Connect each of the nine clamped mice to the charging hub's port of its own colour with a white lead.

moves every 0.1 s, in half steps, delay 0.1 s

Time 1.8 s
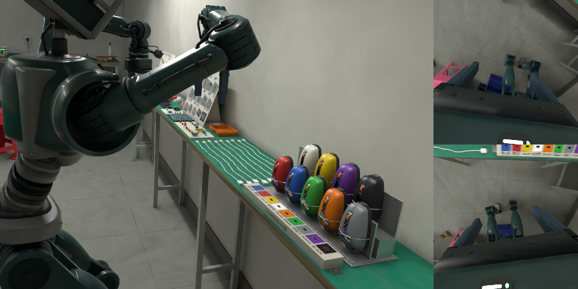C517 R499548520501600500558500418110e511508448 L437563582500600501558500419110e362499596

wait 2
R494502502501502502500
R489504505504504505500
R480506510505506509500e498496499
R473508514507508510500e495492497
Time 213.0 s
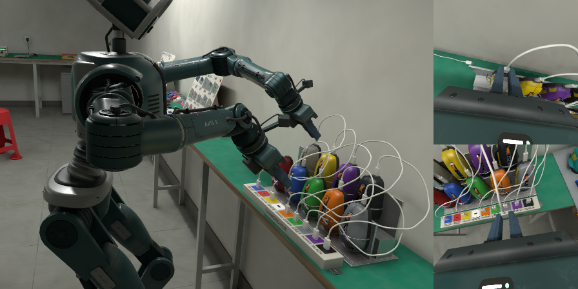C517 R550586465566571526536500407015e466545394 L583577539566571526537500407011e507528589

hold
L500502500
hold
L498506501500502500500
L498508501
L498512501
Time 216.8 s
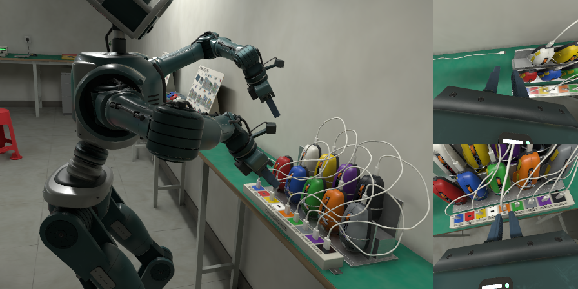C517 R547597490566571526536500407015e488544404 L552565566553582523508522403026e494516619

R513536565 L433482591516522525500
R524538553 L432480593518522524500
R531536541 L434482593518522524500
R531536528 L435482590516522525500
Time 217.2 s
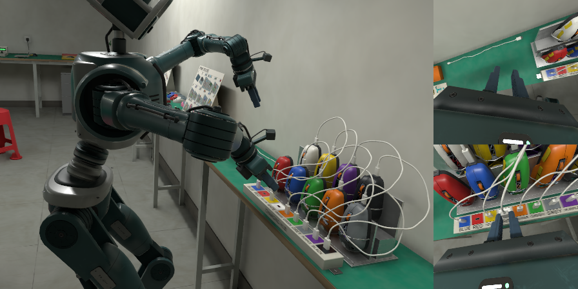C517 R550605503565571526536500407015e502547416 L538561585543587525488533406026e481516635

R524532518499500498500 L438482585515522523500e431510554
R513526509 L444484577514520519500
R507520504 L456488561511514516500
R504514501 L471492544508510512500
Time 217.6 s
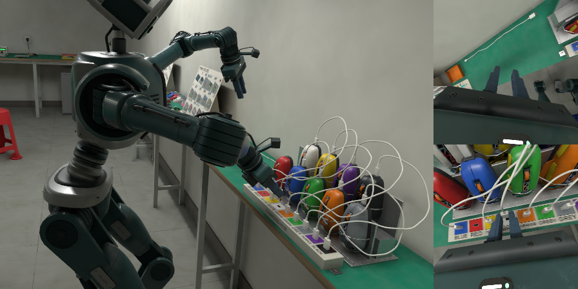C517 R554611506566571525536500407015e507551421 L526558601534590528470539413026e467519646

R502508499 L485496525505506509500
L493498511
hold
hold
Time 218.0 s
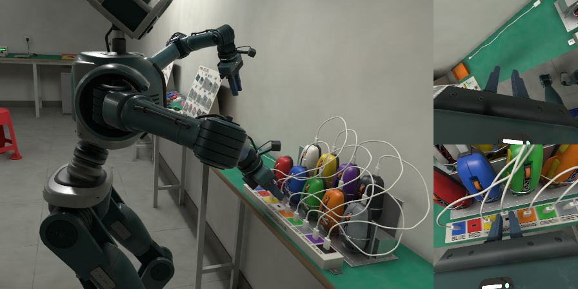C517 R555612506566571526536500407015e507552422 L523557606530591529465539415026e462521649

hold
R500502500
R499504498
R498506499502502499500
R498508499
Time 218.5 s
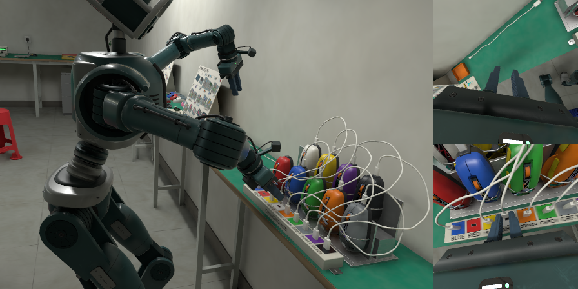C517 R555613506566571525536500407015e507552422 L523557606530591529465539415026e462521649

R498512499
R499514498
R499516498
R500518500
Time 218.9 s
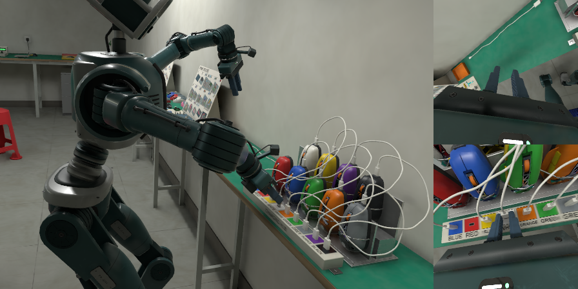C517 R554615506566570526536500407015e506554422 L523557606530591529465539415026e462521649

R498520501500500500500e504504505
R498524501
R498526501
hold
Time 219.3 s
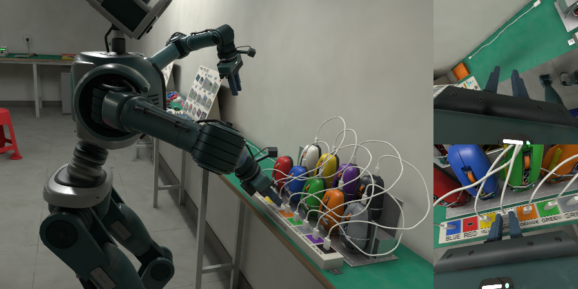C517 R554617506568569526535500407015e507555422 L522557606531591529465539415026e462521649

R498512501
R500508500
R500502500
R500496500
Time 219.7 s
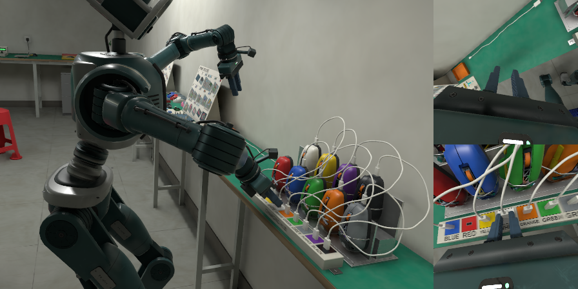C517 R554617506567569526536500407015e507555422 L523557606530591529465539415026e462521649

hold
hold
hold
R500496500500500500513
hold
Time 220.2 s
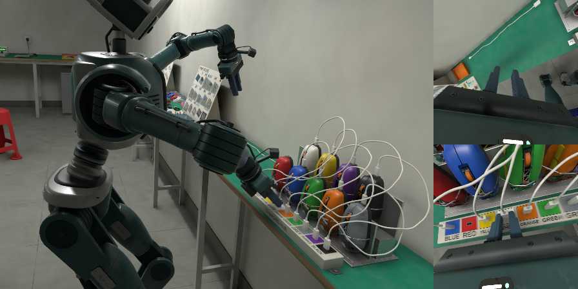C517 R554617506566570526536500407015e507555422 L523557606530591529465539415026e462521649

hold
hold
R498498499
R491492497 L500500500502502501500
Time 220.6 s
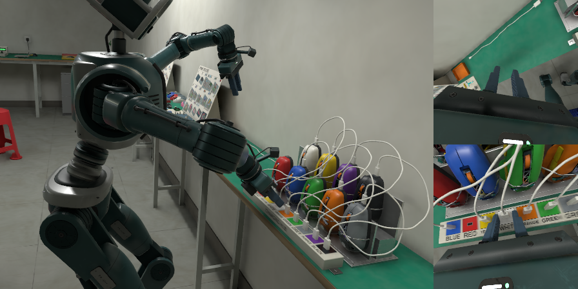C517 R554617506566570526536500407028e507554422 L523557606530591529465539415026e462521649

R484482494 L498500501504506505500
R474470491 L498500501507508508500
R469456486496498501500 L499500502508510512500
R464442486491494505500 L499500502510514514500
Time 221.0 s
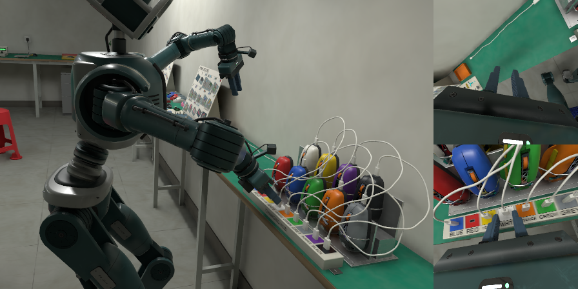C517 R551613505566570526536500407028e505553420 L522557606529591531461540417026e463520648

R467432487486490510500e490440486 L497502503510516514500e507496496
R470422490479486515500 L496502501511516516500e507484489
R476416490476484518500 L498500501511514516500e504474486
R479412492472482519500 L498498501510514514500e502470485
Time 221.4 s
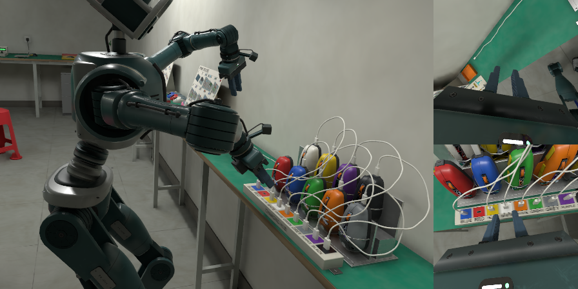C517 R544599502561576523542494409028e503542417 L522557606522591534448541425026e465518647

R479410494472480519500 L499498502510514514500e500472485
R479408494471480521500 L497500503509514516500e499470484
R479408492471480521500 L499500502509514516500e501470481
R481408491473480521500 L499498502510514514500
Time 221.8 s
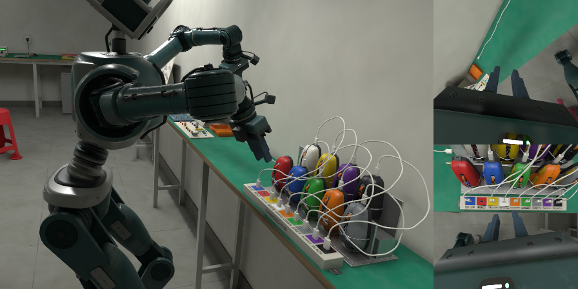C517 R540581500547587514555483418028e502528419 L521557607516591539436540434026e465512643

R481410493474482518500 L499498502510514514500
R484422494475484516500 L499500502510512512500
R488440495481488512500 L498500501507510510500e505488490
R491458497486492510500 L498500501504508507500
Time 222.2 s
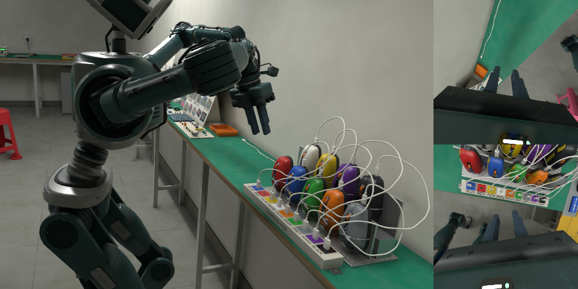C517 R536563499535594503567477430028e501517424 L521557607511589544426537443026e467509641

R495476497493496506500 Le498488492
R499490498
hold
R500500500
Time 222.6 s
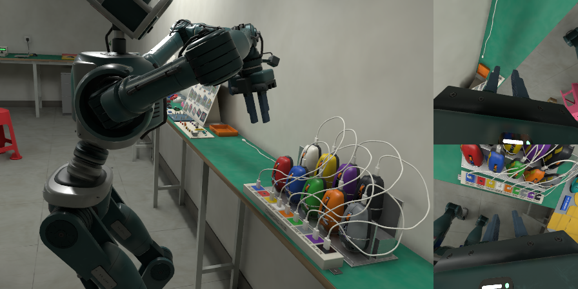C517 R534557498530595498571476434028e501514427 L521557607510589545423536447026e467507639

hold
B502502502
B505506508
B510513516
B516520525
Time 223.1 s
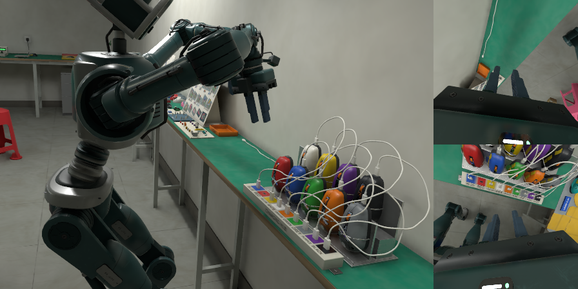C517 R535557500531595499572476435028e503514428 L521556608510589545424536446026e466507641

B521526532
B524531538
B526534543
B528537546
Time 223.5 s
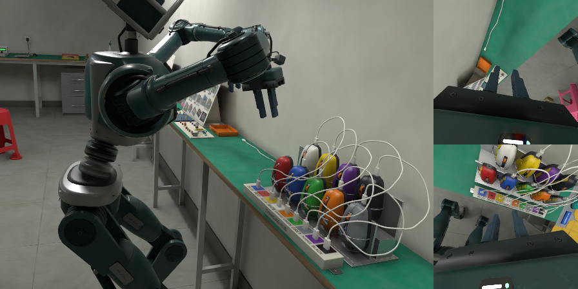C517 R544557520531595501577476441028e517514446 L520557627506589546429536440026e463507655

B529538547
B528537545
B526534543
B523530539
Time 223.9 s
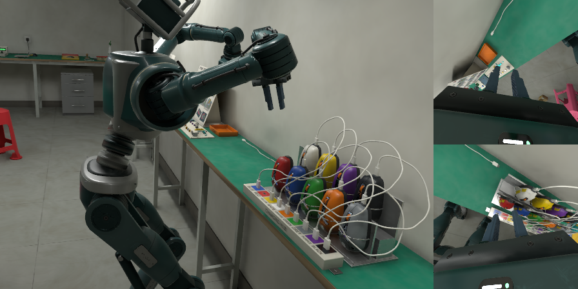C517 R553557553530595505584476452028e537514476 L515557656499589546437536431026e455507675

B519525533
B515520525
B511514517
R499500498500498500500
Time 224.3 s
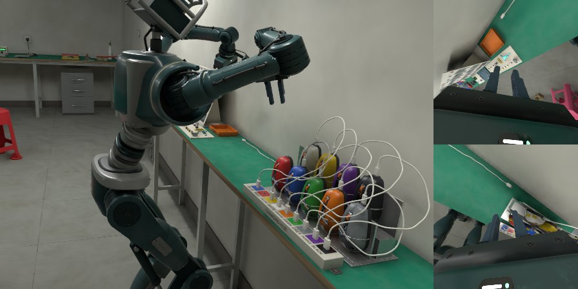C517 R556557577529595508589476460028e548514499 L509557676495589546444535425026e447507689

hold
hold
hold
hold
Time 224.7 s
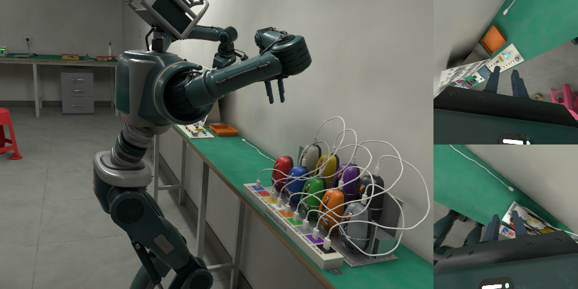C517 R556557580529595508589476462028e549514502 L508556678494589546445536424026e446507691

hold
hold
R502508499496498501540 L502508501501502502540
R505518503492494502540 L507520504502504506540
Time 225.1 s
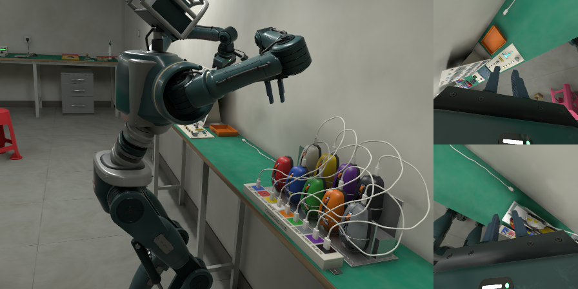C517 R556557580529595508589476462028e549514502 L508557678494589546445536424026e446507691

R507532504485490505540 L514536506503508510540
R510546505479488506540 L521548508504510513540
R512558507473484506536 L526562511505514517539
R517564508469482507500 L531568512506516519500
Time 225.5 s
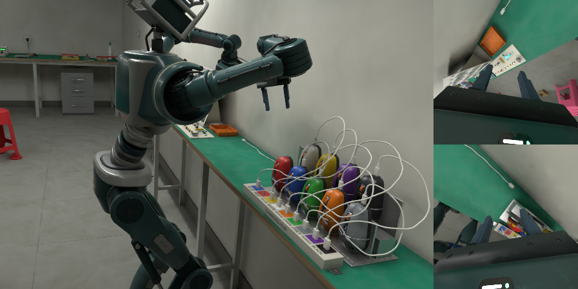C517 R558565581526597498593475472063e551516507 L511565680490587548438532429060e450509691

R517568509467480508500 L531572512506518519500e552518491
R517568509467480508500 L531574512504518520500e553520488
R517566509467480508500 L531574512506518519500e554522486
R517566508467480510500 L531574514506516519500
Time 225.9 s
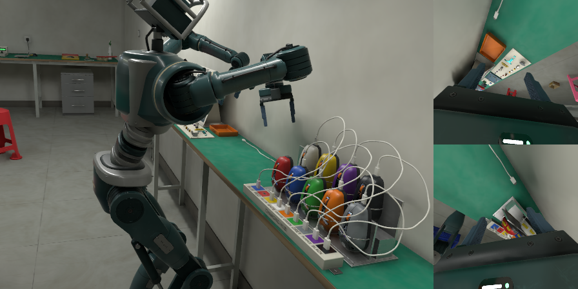C517 R562579583522595479597476492086e555520519 L517580682484583553425524438085e461513689

R517566508469480509500e506526563 L533572513506516519500
R519566509469480507500e503528566 L533572513506518519500
R519566509467480508500e500534571 L533572511506518519500
R517564509467480508500 L531572512506518519500
